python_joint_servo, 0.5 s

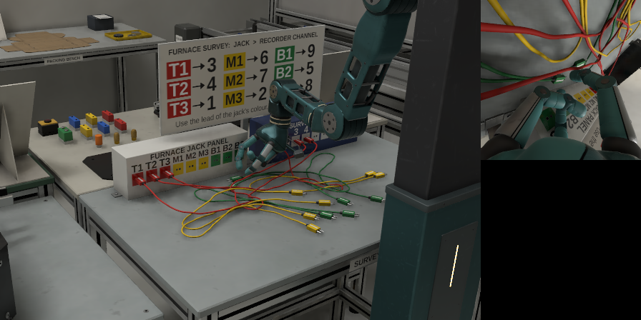R joints 5 14 85 4 -98 -92, 460 81 31, 2 70 -72, 2 72 70, 37, tips 0 30 107, 22 13 152, -22 12 152. Torso joints 783. Base. Camera -836 1017 730, 76 -53 -39, -57 -82 3
arm.servo_j([0.079, 0.236, 1.477, 0.076, -1.716, -1.612])
arm.gripper.move(0.037)
arm.move_thumb(0.000, 0.030, 0.107)
arm.move_index(0.022, 0.013, 0.152)
arm.move_middle(-0.022, 0.012, 0.152)
torso.move(0.783)
base.move(0.000, 0.000, 0.000)

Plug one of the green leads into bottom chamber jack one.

arm.servo_j([0.082, 0.278, 1.323, 0.074, -1.610, -1.645])
arm.gripper.move(0.040)
arm.move_thumb(0.000, 0.029, 0.107)
arm.move_middle(-0.026, 0.015, 0.153)
